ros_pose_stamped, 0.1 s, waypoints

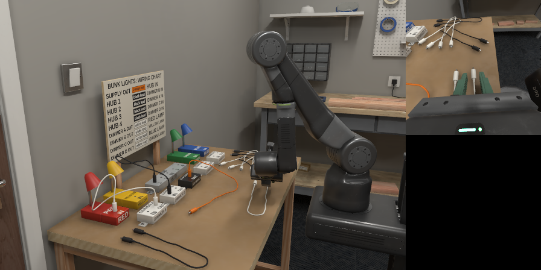R 337 -73 38, 11 -80 -58, -99 -14 0, 27. Base. Camera 81 1183 567, 37 -89 -27, -92 -38 -1
pose: {position: {x: 0.3365, y: -0.0731, z: 0.0381}, orientation: {x: 0.672, y: -0.583, z: 0.344, w: 0.300}}
gripper: {position: 0.0274}
base: {forward: 0.0000, left: 0.0000, turn_left: 0.000}

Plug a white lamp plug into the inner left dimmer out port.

pose: {position: {x: 0.3395, y: -0.0873, z: 0.0237}, orientation: {x: 0.674, y: -0.582, z: 0.343, w: 0.298}}
base: {forward: -0.0002, left: -0.0002, turn_left: 0.000}
